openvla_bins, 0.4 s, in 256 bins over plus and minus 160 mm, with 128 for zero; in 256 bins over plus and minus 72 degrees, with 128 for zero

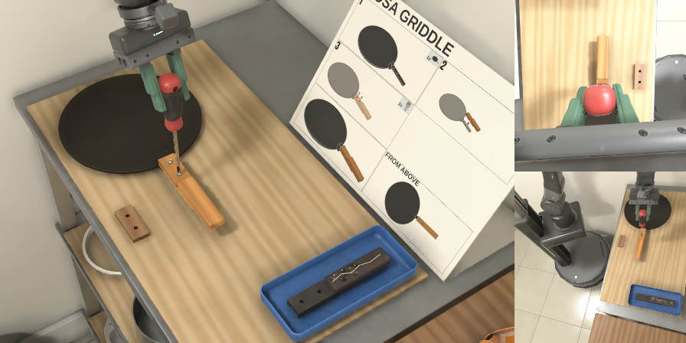R -129 -111 1168, 22 85 48, -79 44 -41, 31. Camera 996, 0 -68 -73

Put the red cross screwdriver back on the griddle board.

128 122 110 135 112 119 0
